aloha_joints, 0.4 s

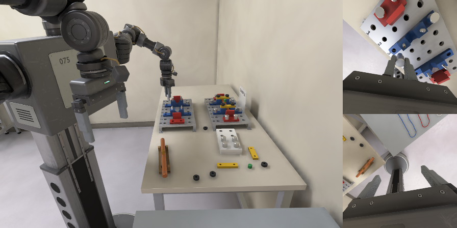R joints 119 27 -82 138 -84 33 -155, 351 -160 390, 0 0 -100, 0 -100 0, 110. L joints 74 121 -106 107 -59 0 -46, 85 682 132, 0 0 -100, 86 -50 0, 23. Torso joints 861. Camera 680 -471 611, -40 81 -43, 90 42 -6
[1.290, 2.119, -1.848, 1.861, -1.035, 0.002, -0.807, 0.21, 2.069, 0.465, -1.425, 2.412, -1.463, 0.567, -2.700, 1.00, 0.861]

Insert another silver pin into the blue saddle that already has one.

[1.334, 2.118, -2.007, 1.799, -0.921, -0.016, -0.879, 0.00, 2.066, 0.468, -1.426, 2.418, -1.461, 0.564, -2.696, 1.00, 0.862]
